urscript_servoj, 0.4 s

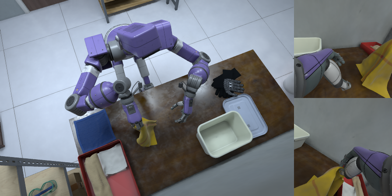R joints 126 38 -56 122 52 -103 65, 549 -100 257, 30 1 -95, 95 2 30, 0, tips 16 43 122, 24 58 125, 6 56 124, -10 43 56. L joints 77 50 -24 122 66 -73 62, 535 122 126, 0 -63 -78, -100 0 0, 64, tips 15 -7 125, 24 -87 125, 7 -86 126, -10 -40 66. Torso joints 266. Base. Camera 768 -129 1200, -33 11 -94, 33 94 0
servoj([2.1920, 0.6714, -0.9846, 2.1236, 0.9061, -1.7998, 1.1285]) # right
rq_move(255) # right
set_thumb([0.016, 0.043, 0.122]) # right
set_index([0.024, 0.058, 0.125]) # right
set_middle([0.006, 0.056, 0.124]) # right
set_ring([-0.010, 0.043, 0.056]) # right
servoj([1.3452, 0.8716, -0.4270, 2.1268, 1.1586, -1.2676, 1.0748]) # left
rq_move(84) # left
set_thumb([0.015, -0.007, 0.125]) # left
set_index([0.024, -0.087, 0.125]) # left
set_middle([0.007, -0.086, 0.126]) # left
set_ring([-0.010, -0.040, 0.066]) # left
set_torso([0.266])
set_base([0.000, 0.000, 0.0000])

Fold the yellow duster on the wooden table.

servoj([2.2606, 0.6338, -0.9486, 2.0698, 0.9096, -1.7970, 1.0713]) # right
rq_move(254) # right
set_thumb([0.017, 0.051, 0.119]) # right
set_index([0.023, 0.053, 0.123]) # right
set_middle([0.006, 0.053, 0.123]) # right
set_ring([-0.011, 0.043, 0.056]) # right
servoj([1.2398, 0.8806, -0.3390, 2.1129, 1.2409, -1.1463, 1.0619]) # left
rq_move(75) # left
set_thumb([0.015, -0.005, 0.125]) # left
set_index([0.024, -0.088, 0.125]) # left
set_middle([0.007, -0.088, 0.126]) # left
set_ring([-0.010, -0.041, 0.065]) # left
